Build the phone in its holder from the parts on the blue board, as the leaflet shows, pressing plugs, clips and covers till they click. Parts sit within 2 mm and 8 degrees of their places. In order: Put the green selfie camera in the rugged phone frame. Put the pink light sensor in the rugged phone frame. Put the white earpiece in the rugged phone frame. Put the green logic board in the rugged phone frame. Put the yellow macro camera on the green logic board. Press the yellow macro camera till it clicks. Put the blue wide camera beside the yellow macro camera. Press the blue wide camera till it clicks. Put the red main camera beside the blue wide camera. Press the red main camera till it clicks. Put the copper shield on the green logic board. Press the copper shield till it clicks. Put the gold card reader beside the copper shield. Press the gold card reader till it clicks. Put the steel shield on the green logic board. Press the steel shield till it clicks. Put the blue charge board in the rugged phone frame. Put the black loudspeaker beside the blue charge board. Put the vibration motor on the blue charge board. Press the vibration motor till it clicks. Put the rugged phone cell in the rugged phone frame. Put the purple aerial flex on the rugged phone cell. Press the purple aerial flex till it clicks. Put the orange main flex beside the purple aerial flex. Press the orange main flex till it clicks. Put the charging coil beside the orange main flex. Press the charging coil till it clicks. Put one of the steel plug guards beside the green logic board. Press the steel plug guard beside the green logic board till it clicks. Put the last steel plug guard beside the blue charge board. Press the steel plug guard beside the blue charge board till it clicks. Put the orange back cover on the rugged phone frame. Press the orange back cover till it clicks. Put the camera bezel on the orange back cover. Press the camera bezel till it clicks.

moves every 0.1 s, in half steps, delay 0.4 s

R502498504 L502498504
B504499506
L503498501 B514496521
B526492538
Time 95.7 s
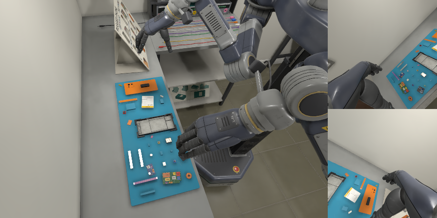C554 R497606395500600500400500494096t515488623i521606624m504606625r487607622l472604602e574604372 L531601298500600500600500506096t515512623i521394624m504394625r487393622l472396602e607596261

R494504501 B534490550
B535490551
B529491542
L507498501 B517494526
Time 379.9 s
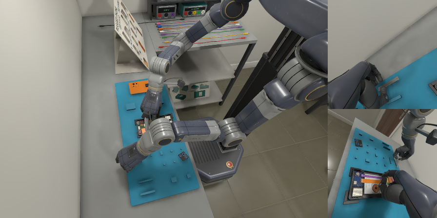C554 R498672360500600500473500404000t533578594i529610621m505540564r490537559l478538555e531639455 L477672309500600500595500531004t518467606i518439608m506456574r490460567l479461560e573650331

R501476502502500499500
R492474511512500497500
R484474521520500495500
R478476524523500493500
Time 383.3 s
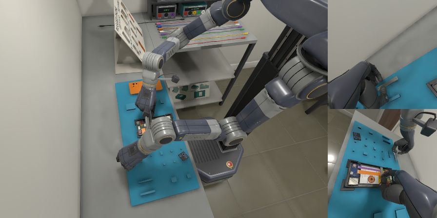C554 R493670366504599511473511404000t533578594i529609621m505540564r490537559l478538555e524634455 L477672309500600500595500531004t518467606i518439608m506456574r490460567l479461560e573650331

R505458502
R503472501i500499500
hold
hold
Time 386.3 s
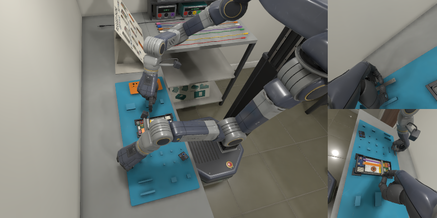C554 R495661384505598518474519405000t533578594i528609621m505540564r490537559l478538555e529633467 L476675311500600500595500531000t518463605i519446607m506456570r490459562l478460556e573650332

R506496539 L554494561t500496500
R503498516 L557494568t500499499i500502499
L539496543t500499498i501503498m500500498r500499498l500500498
Lt500499499m500500497
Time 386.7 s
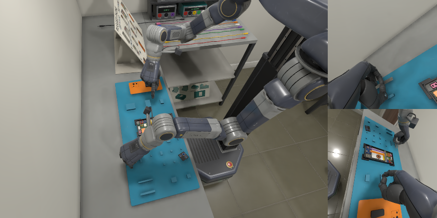C554 R497661401505598518474518405000t533578594i528609621m505540564r490537559l478538555e539636475 L479672315500600500595500531000t518461606i519448608m507457573r490460565l479461558e576651333

Lm500500497r500500497l501500497
L501500497500500500500m500500498r500500498
L486494476t500499499i500500499l500499499
L461488441500502500500t500503500i499495500m500500501r500500501l500500501
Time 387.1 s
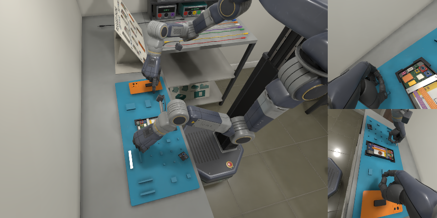C554 R497660406505598518474519405000t533578594i528609621m505540564r490537559l478538555e541636478 L490671327500600500595500531000t517460606i519448608m507456574r490460565l479461559e585654336

L446496420500504500500t500507501i499491500m500500503r500500502l500500502
L444512416501504502500i498491500m500500502
L461514441t500505500i499494500m500500502r500500502l500500502
L486506476r500500502
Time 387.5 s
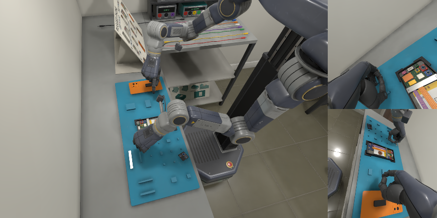C554 R497660406505598518474519405000t533578594i528609621m505540564r490537559l478538555e541636478 L487670323500600500595500531000t517460606i520448608m507456571r490460562l479461556e580653335

hold
hold
L499508507500500500500
L495516513
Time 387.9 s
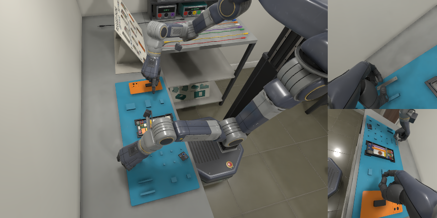C554 R497661406505598519474519405000t533578594i528609621m505540564r490537559l478538555e541636478 L477672309500600500596500529004t517467607i518439608m507456574r490460565l479461559e573650331

L496518511500502500500
L500514504
L503508501
L502504499
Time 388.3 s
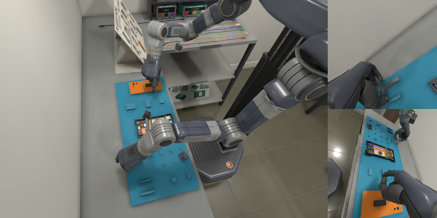C554 R497660406505598518474519405000t533578594i528609621m505540564r490537559l478538555e541636478 L477673310500600500596500529005t517468606i518439608m507456574r490460566l479461559e573650332

L502502499
hold
hold
hold
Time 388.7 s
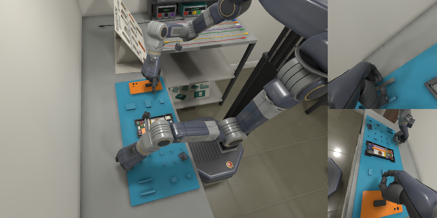C554 R497660406505598518474519405000t533578594i528609621m505540564r490537559l478538555e541636478 L476676311500600500596500528005t517468606i518439608m507456574r490460566l479461559e574650332

hold
L504498498
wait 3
Lt500495500i500505500
hold
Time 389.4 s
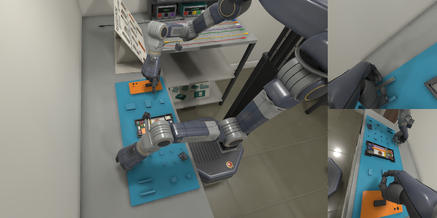C554 R497660406505598518474519405000t533578594i528609621m505540564r490537559l478538555e541636478 L476676310500600500596500528005t517468606i518439608m507456574r490460566l479461559e574650332

hold
Li500505500
Lt500502499i500501499
Li500502499m500500498r500500498l500500498
Lt501499499i501502499m500500497r500500497
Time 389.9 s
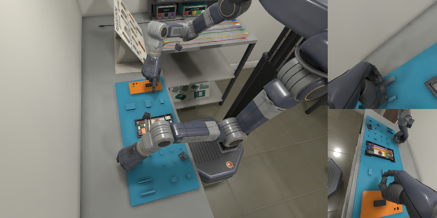C554 R497660406505598518474519405000t533578594i528609621m505540564r490537559l478538555e541636478 L476676310500600500596500528000t517464606i518442608m507456574r490460566l479461559e574650332

Ll501500497
L502496499t500498500m500500497r500500498l501499498
L502490499i500502499r500499498
L502486499
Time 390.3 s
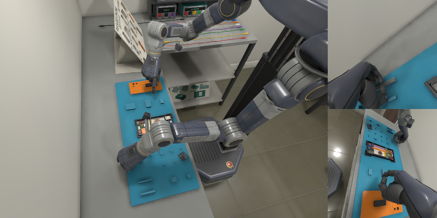C554 R497660406505598518474519405000t533578594i528609621m505540564r490537559l478538555e541636478 L476676310500600500596500528000t517465606i519444607m507456572r490460564l478461558e574650332

L503484501t500498499
L508484507
L518486518
L532490534
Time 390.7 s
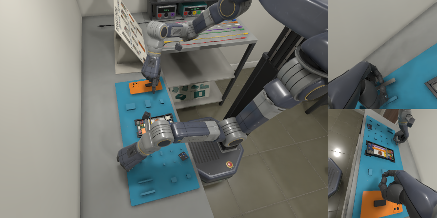C554 R497660406505598518474519405000t533578594i528609621m505540564r490537559l478538555e541636478 L476675310499600500596500528000t517465606i519444608m507456570r491459562l479460556e573650332

L544492550500498500500
L553494563
L560494569
L564496573499498498500
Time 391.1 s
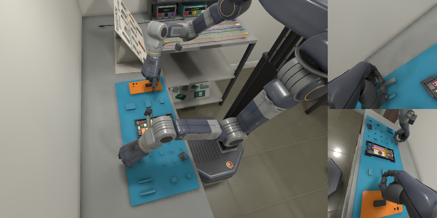C554 R497660406505598518474519405000t533578594i528609621m505540564r490537559l478538555e541636478 L480672314499600500596501528000t517465606i519444608m507456570r491459562l479460556e576651333

L564498573
L563502576
L565504575
L561506571502498499500
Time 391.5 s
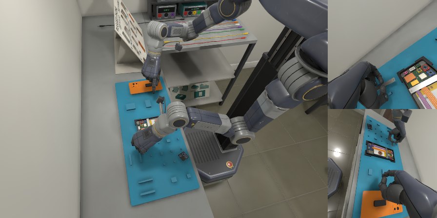C554 R497660406505598518474519405000t533578594i528609621m505540564r490537559l478538555e541636478 L492671329499600499596501529000t517465606i519444608m507456570r491459562l479460556e588654336

L555508564
L546508553
L537508540500500500500
L523508524
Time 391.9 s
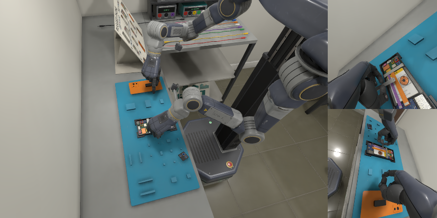C554 R497660406505598518474519405000t533578594i528609621m505540564r490537559l478538555e541636478 L504672344500600499595501530000t517465606i519444608m507456570r491459562l479460556e597655337

hold
L503500501
hold
hold
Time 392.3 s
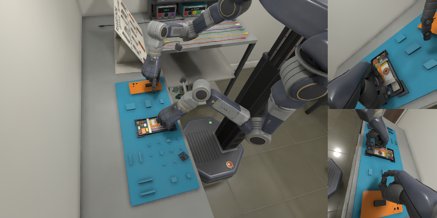C554 R497660406505598518474519405000t533578594i528609621m505540564r490537559l478538555e541636478 L513674355499600500595501531000t517465606i519444608m507456570r491459562l479460556e605655336

L502504499503498496500
L499508498505496493500
L498506496505498493500
L498504496504498494500
hold
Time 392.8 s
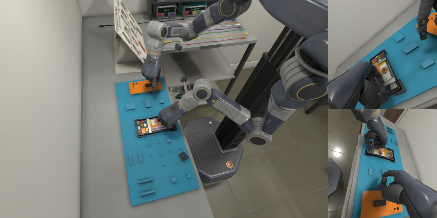C554 R497660406505598518474519405000t533578594i528609621m505540564r490537559l478538555e541636478 L513674355501600501595499531000t517465606i519444608m507456570r491459562l479460556e605655336

L502500499
hold
hold
Lt500499499i500501500
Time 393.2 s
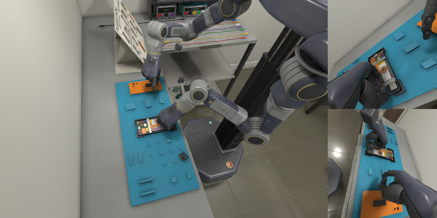C554 R497660406505598518474519405000t533578594i528609621m505540564r490537559l478538555e541636478 L513675355505600503594494533000t517465606i519444608m507456570r491459562l479460556e602655336

Lt501500500i500501500
Lt500502500i500498500
Lt500503501i500497500
Lt500503500i500495500m500500501r500500501
Lt500501500i499496500m500500502r500500502l500500502
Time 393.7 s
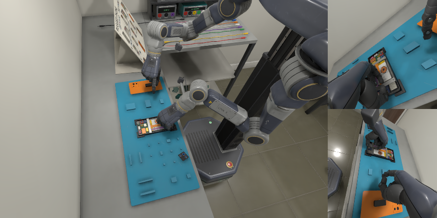C554 R497660406505598518474519405000t533578594i528609621m505540564r490537559l478538555e541636478 L513675355505600503594494533000t517465606i519444608m507456570r491459562l479460556e602655336

L502496499t500499500m500500503
L502492499t500499500m500500503r499500502
L502486499l500501501
L503484501m499500502r500501502l500501501
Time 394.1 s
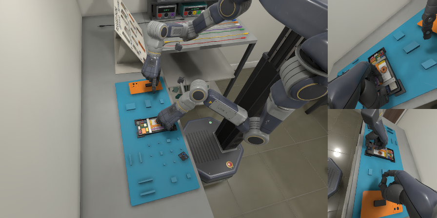C554 R497660406505598518474519405000t533578594i528609621m505540564r490537559l478538555e541636478 L513675355505600503594494533005t518468607i519440608m507456570r491459563l479460556e602655336

L501486497500504500500
L500492491498510501500l500500501
L498496483499516503500
L499496479501524502500
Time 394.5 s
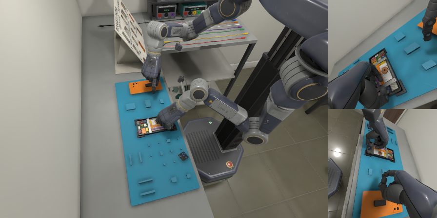C554 R497660406505598518474519405000t533578594i528609621m505540564r490537559l478538555e541636478 L513673355505600503594494533004t518467607i518439608m507457573r490459565l479461558e601655336

L499496474500532500500
L497496470500536500500
L496496469499538503500
L496496469499538503500
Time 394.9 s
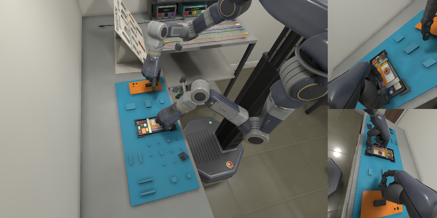C554 R497660406505598518474519405000t533578594i528609621m505540564r490537559l478538555e541636478 L512672352505600502598495521004t518467607i518439608m506457574r490460566l479461559e603655337

L496496469501538502500
L495496467501538502500
L497496466499538503500
L498496468498538501500
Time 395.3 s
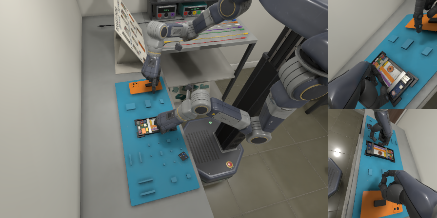C554 R497660406505598518474519405000t533578594i528609621m505540564r490537559l478538555e541636478 L511671345504600501600496493004t518467607i518439608m506457574r490460566l479461559e603655337

L496494469500538500500
L496494469501538502500
L496496469501538502500
L496496469501538502500
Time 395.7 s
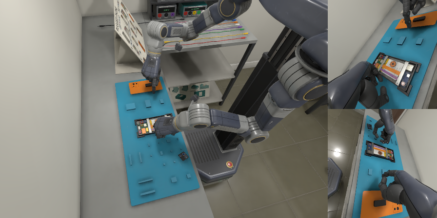C554 R497660406505598518474519405000t533578594i528609621m505540564r490537559l478538555e541636478 L510670338503600499594497465004t518467607i518439608m506457574r490460566l479461559e598655337

R506500490 L497496466501538502500
R516500474 L498496468500538500500
R526500452 L496496469500538500500
R533502435 L496494469501538502500
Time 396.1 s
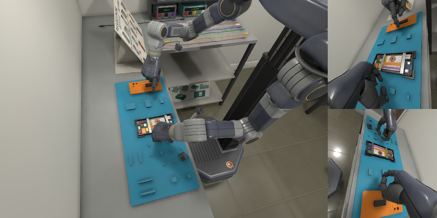C554 R497660406505598518474519405000t533578594i528609621m505540564r490537559l478538555e541636478 L509670332502600499582498443004t518467607i518439608m506457574r490460566l479461559e592655336

R538504426 L498494468501538502500
R540502423 L498496468501538502500
R540502423 L497496470501536502500
R539504424e467496454 L496496473500534500500
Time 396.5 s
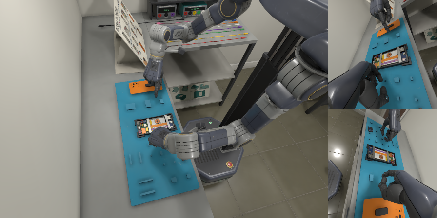C554 R502661396505598519474519405000t533578594i528609621m505540564r490537559l478538555e538637473 L508669324501600499559499420004t518467607i518439608m506457574r490460566l479461559e580652330

R534504432 L499496479500528500500
R527502445 L499496485500520500500
R519500466 L500498491500512500500e490492480
R509498487 L501498497500506500500
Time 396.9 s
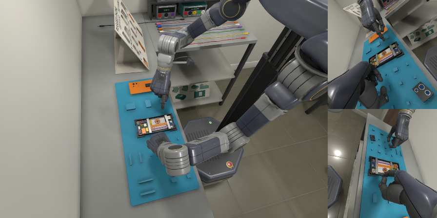C554 R510662379505598519474520405000t533578594i528609621m505540564r490537559l478538555e532637463 L507668317500600500535500406004t518467607i518439608m506457574r490460566l479461559e572649324

hold
hold
hold
hold
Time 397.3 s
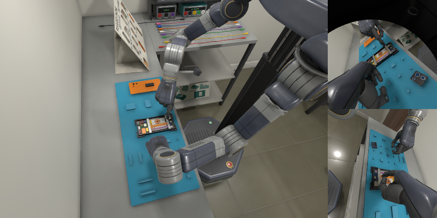C554 R514662371505598519474519405000t533578594i528609621m505540564r490537559l478538555e528637457 L506668315500600500525500403004t518467607i518439608m506457574r490460566l479461559e570647321

R503514501499498498500
R503528501
R501528502
R501522502
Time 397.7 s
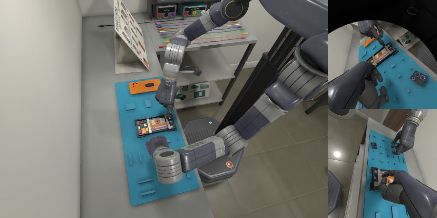C554 R514662371505598519474519405000t533578594i528609621m505540564r490537559l478538555e528637457 L506668315500600500525500403004t518467607i518439608m506457574r490460566l479461559e570647321

R501514502498500501500
R503508501
R503504501
hold
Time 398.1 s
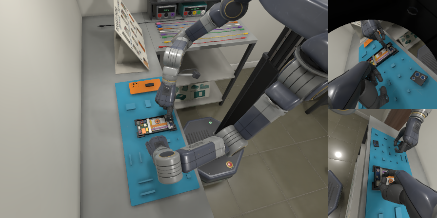C554 R514667371506598518475519405000t533578594i528609621m505540564r490537559l478538555e531638458 L506668315500600500525500403004t518467607i518439608m506457574r490460566l479461559e570647321

R501500502
Ri501500500
R501500502
hold
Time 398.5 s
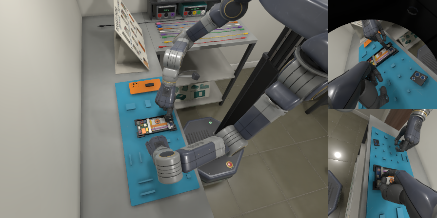C554 R514669371505598517475518405000t533578594i528610621m505540564r490537559l478538555e533640458 L506668315500600500525500403004t518467607i518439608m506457574r490460566l479461559e570647321

R503504501
R503510501
R503518501
R503526501
R501536502i500501500
R501544502
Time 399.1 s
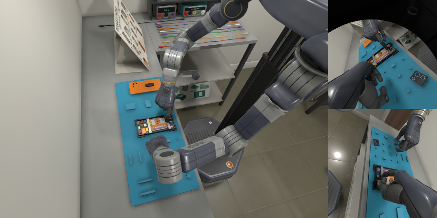C554 R514669371505598516475517405000t533578594i529610621m505540564r490537559l478538555e533640459 L506668315500600500525500403004t518467607i518439608m506457574r490460566l479461559e570647321

R504544503
R504540503
R502522499i499502500e469486486 L497502495
R502502499
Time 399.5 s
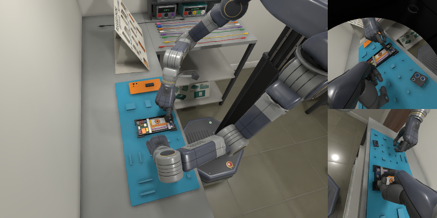C554 R514670371504599510474511404000t533578594i530608622m505540564r490537559l478538555e537642460 L507667316500600500525500403004t518467607i518439608m506457574r490460566l479461559e570647321

R502486499
R503472501i499502499
R505460502
R505458502i500499500
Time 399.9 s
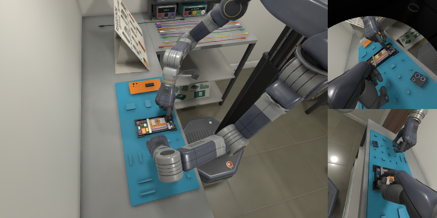C554 R514670371505599512475512404000t533578594i529609622m505540564r490537559l478538555e536641461 L506668315500600500525500403004t518467607i518439608m506457574r490460566l479461559e570647321

R504474503
R501492502
hold
hold
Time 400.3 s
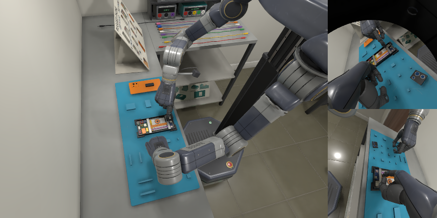C554 R514663371505598517475518405000t533578594i528611621m505540564r490537559l478538555e530638458 L506668315500600500525500403004t518467607i518439608m506457574r490460566l479461559e570647321

hold
hold
hold
R502500504
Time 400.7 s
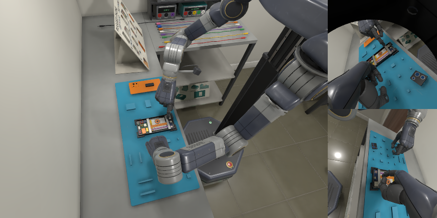C554 R514662371505598518475518405000t533578594i529610621m505540564r490537559l478538555e529637457 L506668315500600500525500403004t518467607i518439608m506457574r490460566l479461559e570647321

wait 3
R499498516 L498500519t500505500i500496500
R494494534500502500500 L494500538
R489492554 L489500561t500504500
R487492570500504500500e530502548 L485502579
